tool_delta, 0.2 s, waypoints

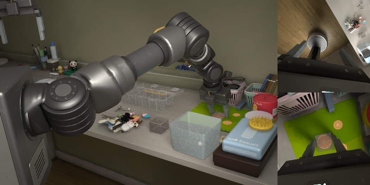R 267 560 1149, 23 94 26, 75 0 -66, 56. L -385 179 1017, 0 100 0, 100 0 3, 110. Camera 577, -3 36 93, 100 9 0

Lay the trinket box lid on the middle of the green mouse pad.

R500500500500500500514 L500500500
